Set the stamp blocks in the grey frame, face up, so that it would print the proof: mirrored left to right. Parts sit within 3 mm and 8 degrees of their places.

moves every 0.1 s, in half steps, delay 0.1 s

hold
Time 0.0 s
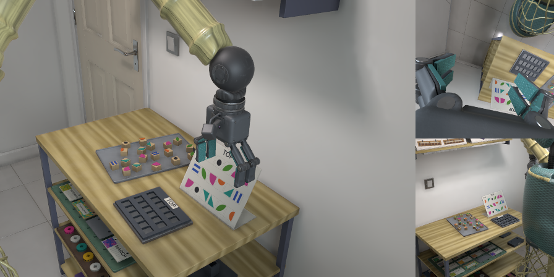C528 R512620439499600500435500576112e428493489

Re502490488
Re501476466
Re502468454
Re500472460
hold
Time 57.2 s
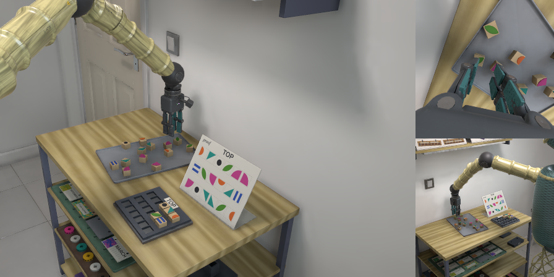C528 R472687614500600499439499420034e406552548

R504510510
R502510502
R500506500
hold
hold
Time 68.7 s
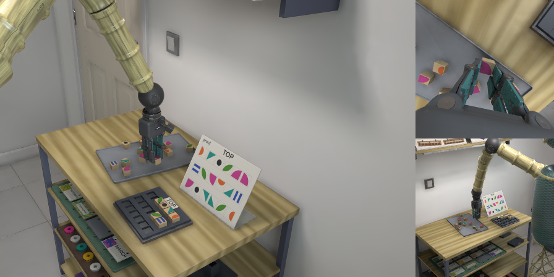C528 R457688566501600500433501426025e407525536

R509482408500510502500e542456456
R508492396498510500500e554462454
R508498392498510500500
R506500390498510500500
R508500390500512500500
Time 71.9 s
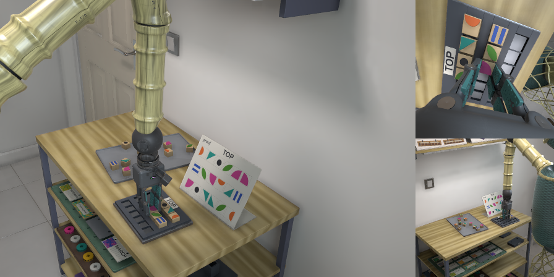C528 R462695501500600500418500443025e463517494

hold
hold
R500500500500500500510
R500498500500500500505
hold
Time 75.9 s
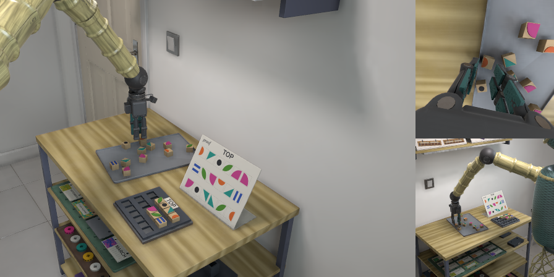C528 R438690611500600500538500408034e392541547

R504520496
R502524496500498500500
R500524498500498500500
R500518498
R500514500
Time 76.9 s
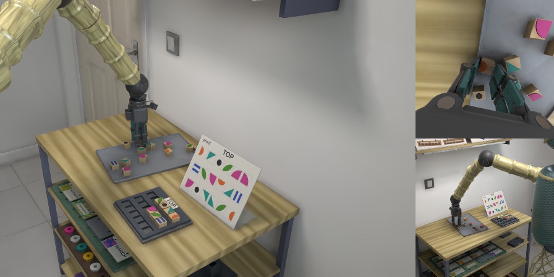C528 R438697610500600500540500408029e393546548

hold
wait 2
R500490500
R500480498
R500466498
R500456494500502500500e496464488
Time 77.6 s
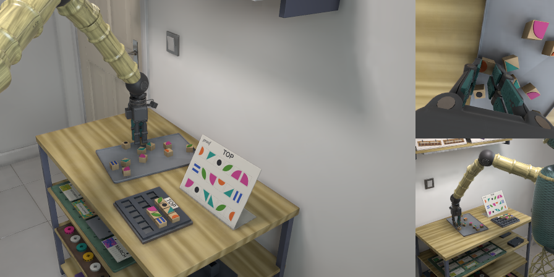C528 R438695610500600500540500408025e393544548

R503452478500508500500e495454482
R506456456500516500500e495450480
R513468427498528500500e497448476
R519480407498536500500
R518494397500540502500
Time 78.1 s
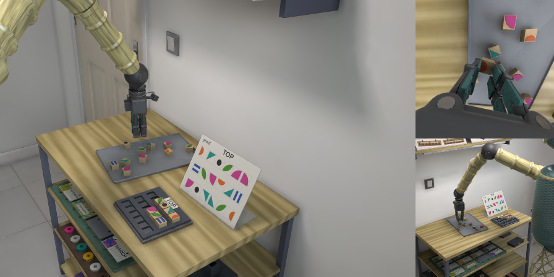C528 R440684600501600500528500404025e392532543

R520498395500540500500
R520500391498540500500e523464477
R520500389498542500500e533466475
R520500391498542500500e537468473
R522500391498542500500e539470473
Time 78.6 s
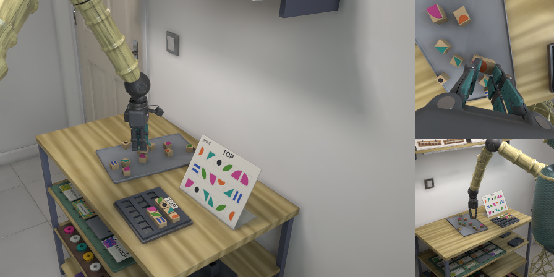C528 R445683571500600500489500401025e398520536

R522500389500542500500e547472470
R520500393500542500500e555474466
R520500391498542500500e563476462
R522500391498542500500e570476455
R520500393500540500500e578478447
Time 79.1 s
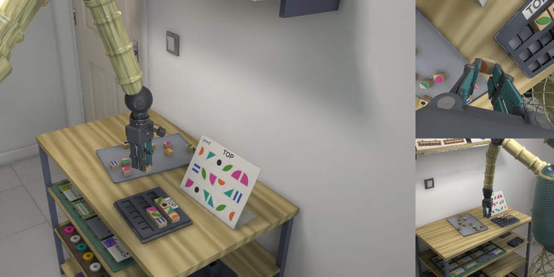C528 R451683541501600500451501413025e414512526

R518502395500538500500e586482441
R518504403498536502500e590488437
R517508415498532502500e588496437
R512510438500524500500e570502447
R508512456500518498500e558506458
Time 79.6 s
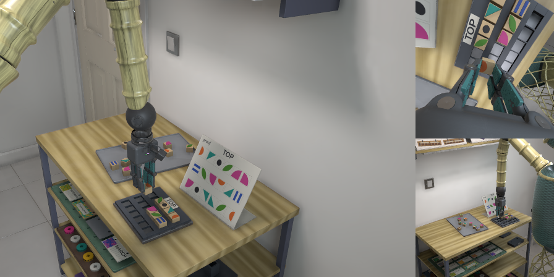C528 R456684514500600500424500436025e439507508

R503512474498510498500e539510477
R502512488498504500500
R500508498
R500504500
R500502500
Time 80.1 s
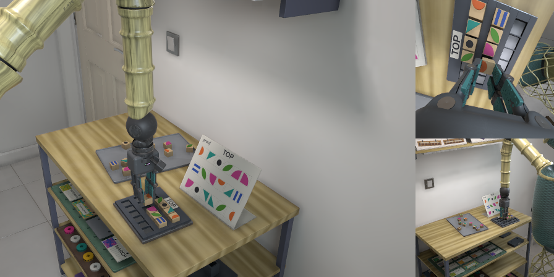C528 R458687507500600500418500443025e449509501

hold
hold
hold
R498506502
R500514502
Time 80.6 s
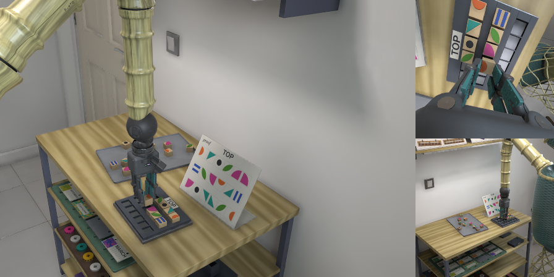C528 R458688507500600500418500443025e450510501

R502518500
R500518500502502500500e531518485
R498516500e529518485
R498516500e524518491
R500514500e520516493
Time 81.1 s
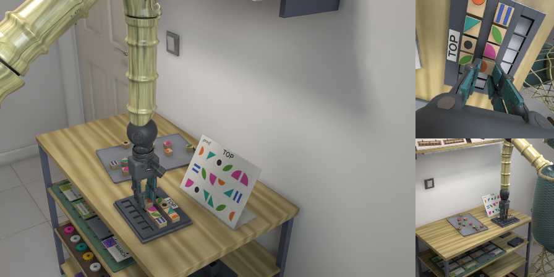C528 R458692507500600500418500443025e456514499

R500512500e516514495
R500508500e510508498
Re504502498
hold
hold
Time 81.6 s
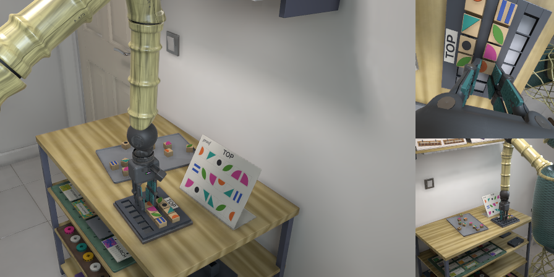C528 R458695507500600500418500443025e459517499

R498500500500500500510
R498498500500500500505
hold
R500494500
R500490500
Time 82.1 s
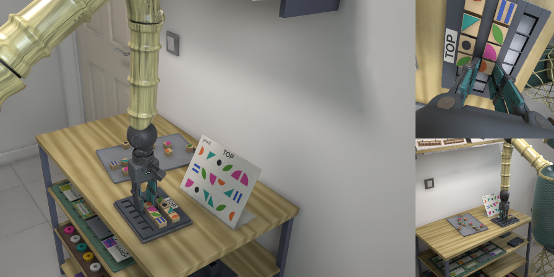C528 R458695507500600500418500443030e458517499

R500484502
R498474504500498500500
R496464510500496500500
R491466530500490500500
R486474553500484500500
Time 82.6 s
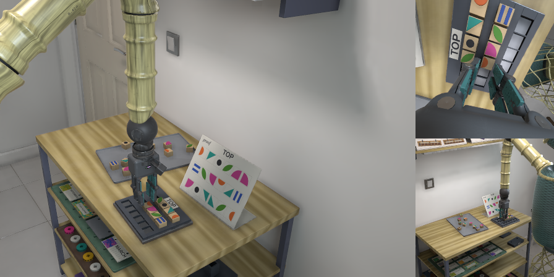C528 R458689508500600500418500442030e451511501

R483486575498476500500
R481496589498470500500
R480500597500468500500
R480500597502468500500
R482498595502470500500
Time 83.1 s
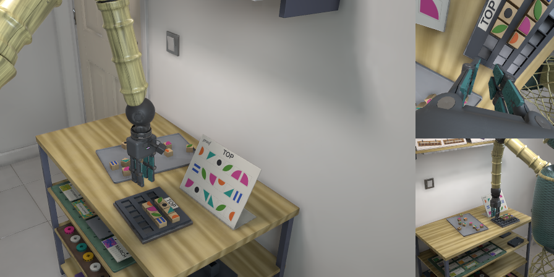C528 R453686529500600500434500425030e424511521

R480498597500470500500
R480498599500468498500e429526541
R480500597502468498500
R482500595502470500500
R481502591500470500500
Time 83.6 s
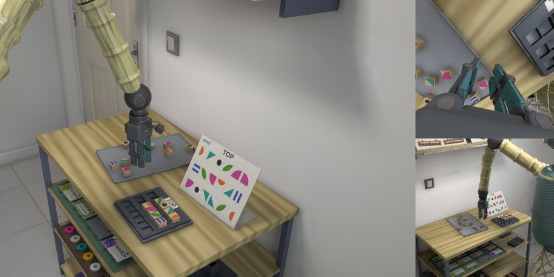C528 R448685556501600500459500409030e402518533

R481504585500472500500e471528521
R483508575502476500500e487524517
R490512554502482500500e493524514
R493512538502488500500e496520512
R495512522502494500500
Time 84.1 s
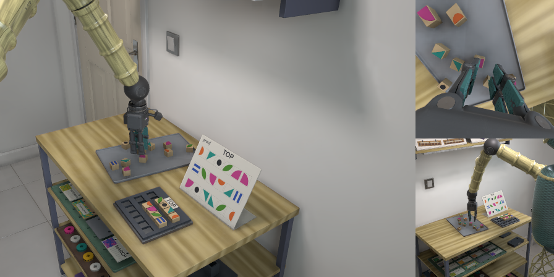C528 R444687577500600499482500402030e393527540

R498510510
R500508502
R500506500500500500500
hold
hold
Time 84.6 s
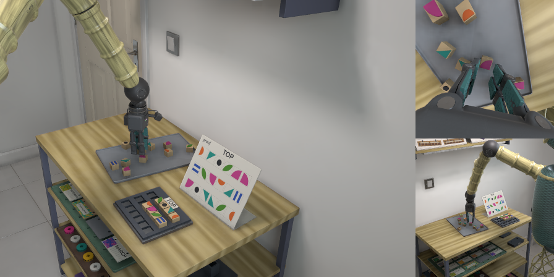C528 R443690580500600500485500401030e393530542

hold
hold
hold
R498510500500500500504
R498520500
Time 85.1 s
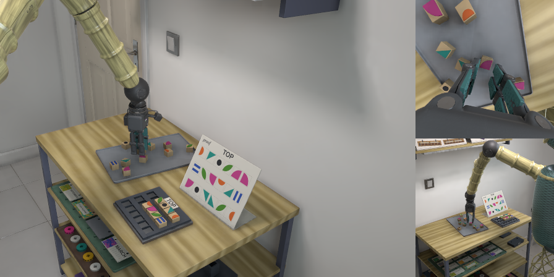C528 R443690580500600500485500401030e393530542

R498526500
R500526500
R498520500
R498514500
hold
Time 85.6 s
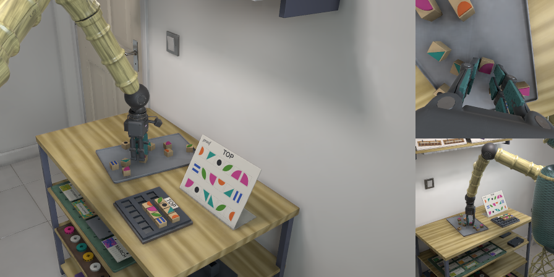C528 R443696580500600500485500401034e395534544

R500502500
R500500500500502500481
hold
hold
hold
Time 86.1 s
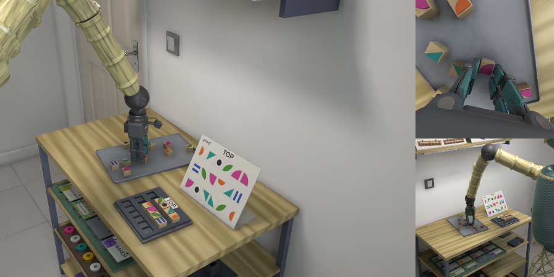C528 R443697580500600500484500401025e395535544

hold
hold
R500490500
R500478500
R500464498e497472486
R500456494500502500500e495464482
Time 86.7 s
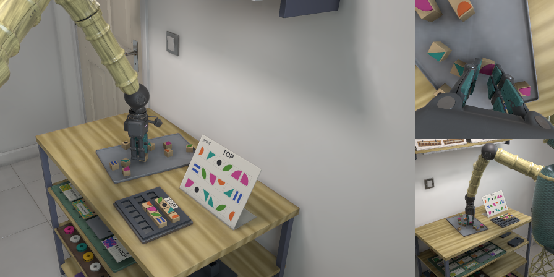C528 R443695580500600500484500401025e394534543

R505454480500508500500e493460480
R512458459500514500500e499460478
R522468435500524500500
R529482415500532502500
R532494405500536502500
